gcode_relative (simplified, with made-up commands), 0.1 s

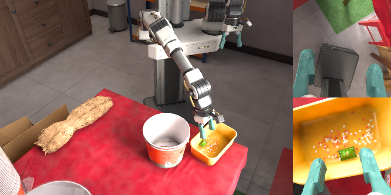R 661 -85 788, 24 17 -96, 58 -82 0, 47. L 362 121 980, 27 -5 -96, -1 -100 5, 72. Camera 1283 -431 1560, -75 13 -65, 21 98 -4

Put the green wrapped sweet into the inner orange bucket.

T1 G91 G1 X-1.3 Y-2.1 Z-14.2 A-0.6 B0.7 C0.3 S47.5
